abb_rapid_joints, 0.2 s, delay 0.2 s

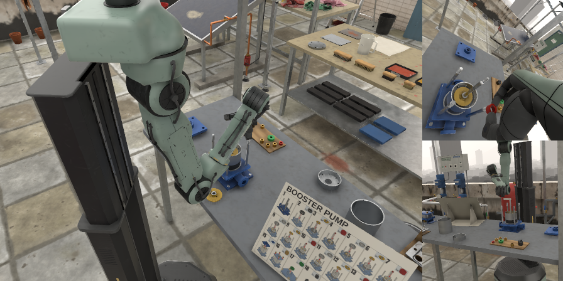R joints -42 6 132 27 -110 -44, 322 337 279, 13 -2 -99, -16 99 -4, 7, tips 23 37 129, 24 71 130, 8 54 76, -13 52 68. Torso joints 822. Base. Camera 238 -606 1049, -5 76 -65, 100 6 0
MoveAbsJ [-41.9,5.8,132.3,26.7,-110.4,-44.4], vmax, fine, tool0;
g_MoveTo 6.6;
Set_thumb [22.6,36.8,128.7];
Set_index [24.2,71.3,130.3];
Set_middle [8.2,53.7,76.0];
Set_ring [-13.4,51.6,67.5];
Set_torso [822.3];
Set_base [0.0,0.0,0.0];

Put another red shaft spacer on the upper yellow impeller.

MoveAbsJ [-51.0,7.9,126.8,29.9,-108.9,-49.7], vmax, fine, tool0;
g_MoveTo 0.0;
Set_thumb [23.0,43.1,126.0];
Set_index [25.3,65.4,127.7];
Set_middle [8.2,53.7,75.9];
Set_ring [-13.4,50.8,68.0];
Set_base [-0.1,0.0,0.0];
